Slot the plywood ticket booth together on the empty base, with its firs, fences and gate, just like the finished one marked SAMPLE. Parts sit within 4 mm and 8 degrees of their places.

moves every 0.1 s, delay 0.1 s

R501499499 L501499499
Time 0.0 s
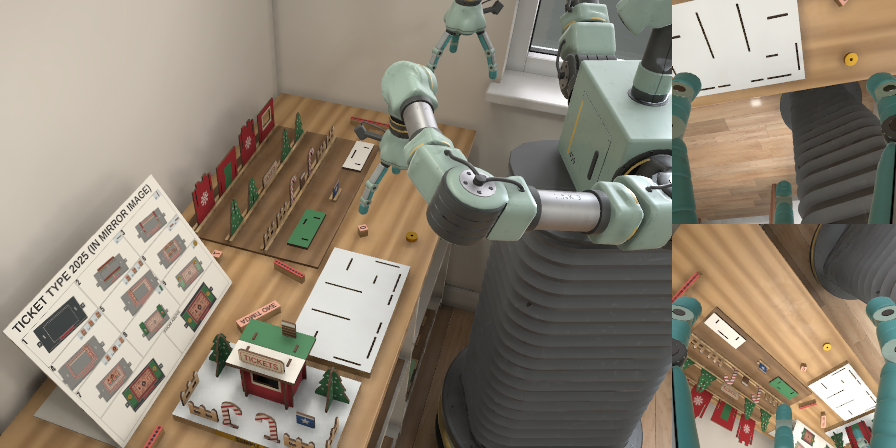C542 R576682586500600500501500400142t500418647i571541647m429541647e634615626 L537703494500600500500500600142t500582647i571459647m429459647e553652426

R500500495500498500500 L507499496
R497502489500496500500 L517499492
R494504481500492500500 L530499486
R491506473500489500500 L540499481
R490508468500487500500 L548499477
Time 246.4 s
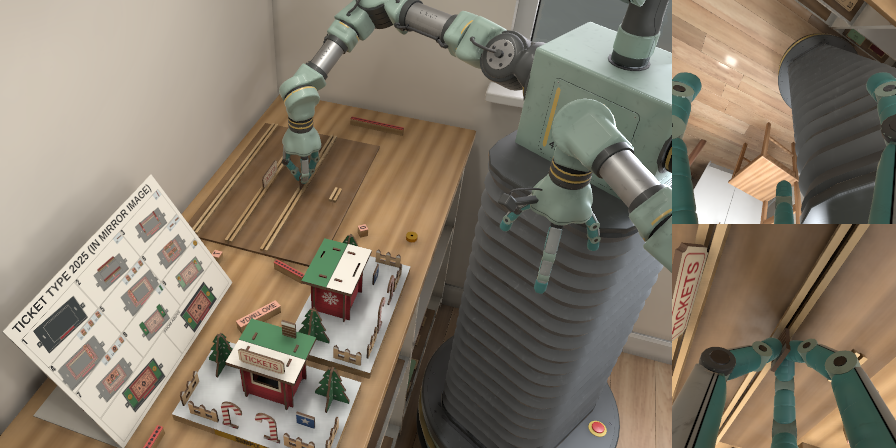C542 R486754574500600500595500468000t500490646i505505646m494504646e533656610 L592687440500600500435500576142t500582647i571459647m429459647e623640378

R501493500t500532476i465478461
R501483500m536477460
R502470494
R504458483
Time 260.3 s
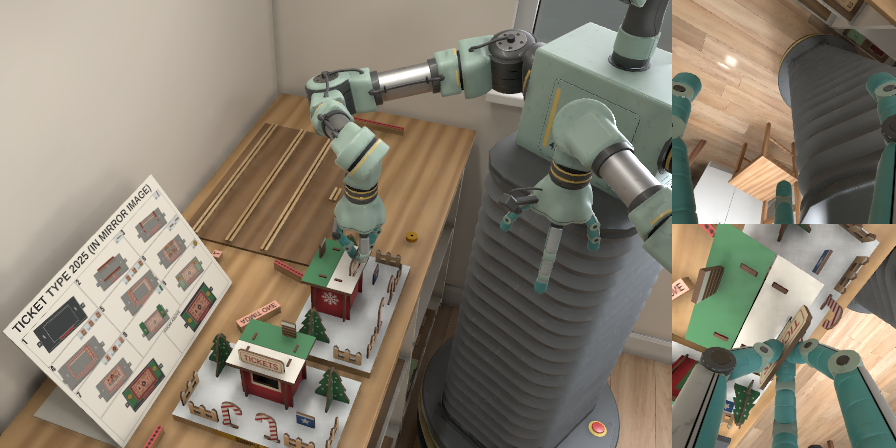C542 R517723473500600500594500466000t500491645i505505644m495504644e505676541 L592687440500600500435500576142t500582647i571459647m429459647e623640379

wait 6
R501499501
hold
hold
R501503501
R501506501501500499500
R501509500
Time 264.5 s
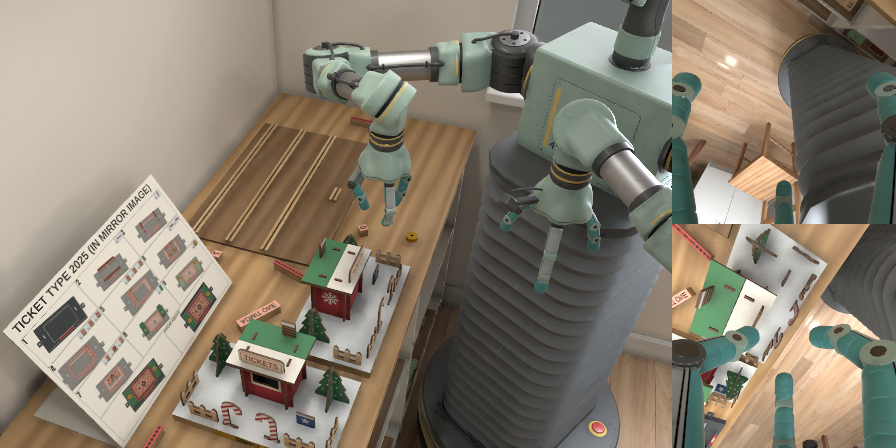C542 R529701484500600501594500466050t500467647i529517646m471517647e503663545 L592687440500600500435500576142t500582647i571459647m429459647e623640378

hold
hold
hold
hold
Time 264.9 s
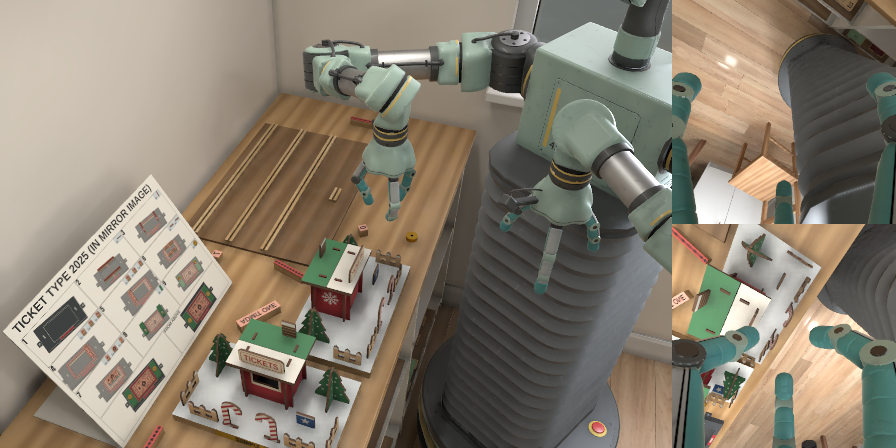C542 R530700485501600501594500466050t500467647i529517646m471517647e503662546 L592687439500600500435500576142t500582647i571459647m429459647e623640378

hold
hold
hold
hold
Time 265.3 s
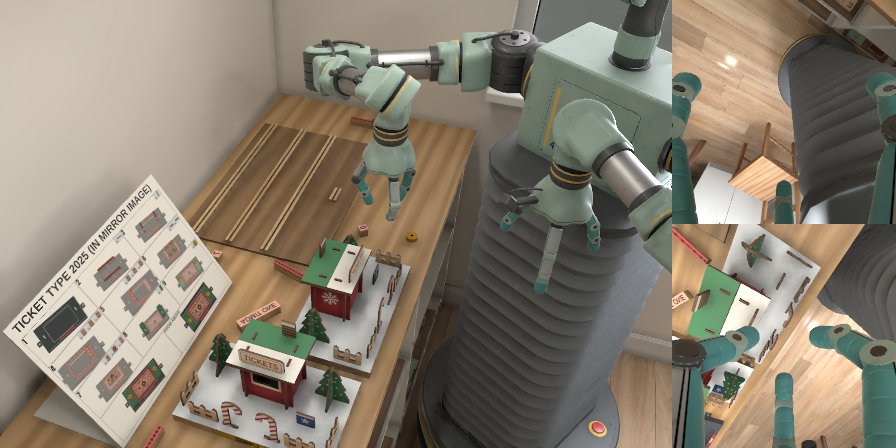C542 R530700485501600501594499466050t500467647i529517646m471517647e503662546 L592687440500600500435500576142t500582647i571459647m429459647e623640378

hold
hold
hold
hold
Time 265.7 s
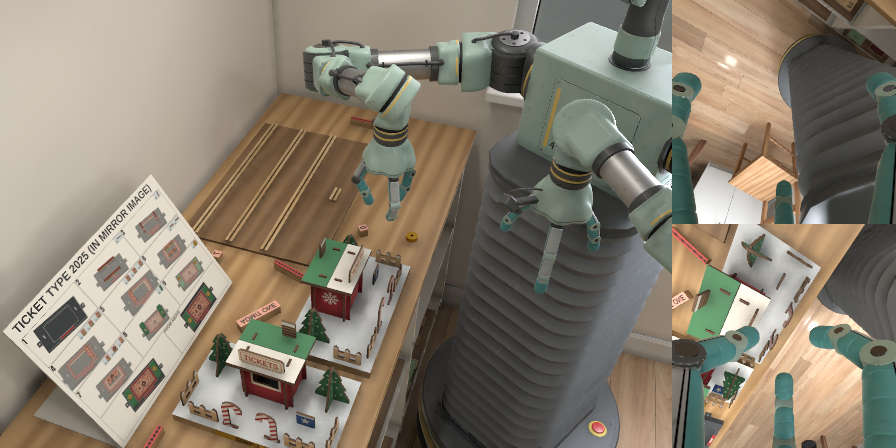C542 R530700485501600501594499466050t500467647i529517646m471517647e503662546 L592687440500600500435500576142t500582647i571459647m429459647e623640378

done
